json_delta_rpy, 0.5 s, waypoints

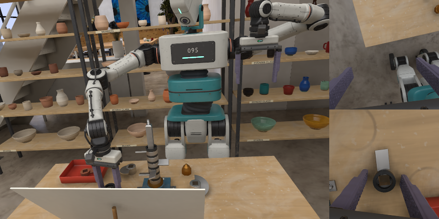R 557 -329 16, 0 0 -100, -17 -99 0, 66. L 300 249 358, 0 0 -100, 0 -100 0, 128. Base. Camera 1204 22 587, -92 -16 -35, -14 99 -8

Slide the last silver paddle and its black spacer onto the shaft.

{"right": {"position": {"x": 0.0, "y": -0.1, "z": 0.3}, "rotation": {"roll": 0.0, "pitch": -0.1, "yaw": 0.0}, "grip": 0.23}, "left": {"position": {"x": 0.0, "y": 0.0, "z": -0.1}}, "base": {"forward": -0.2, "left": 0.0, "turn_left": 0.0}}
